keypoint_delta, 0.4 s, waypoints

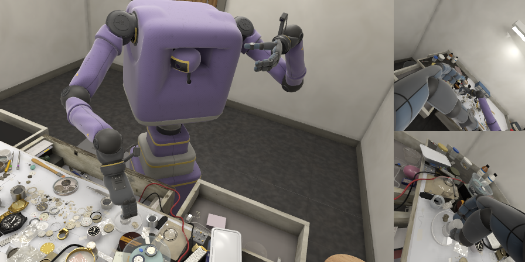R -104 671 560, 0 100 1, 49 1 -87, 16, tips 17 22 105, 26 54 106, 7 54 106. L 219 294 890, -96 21 -21, -26 -26 93, 83, tips 17 11 104, 26 -92 107, 7 -92 107. Camera 720, 8 56 83, 99 -14 0

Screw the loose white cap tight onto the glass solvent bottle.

R498490501511501485497500511t504525492i500484493m500492496 L492514494500490504496498505t500497501i500502500m500501500
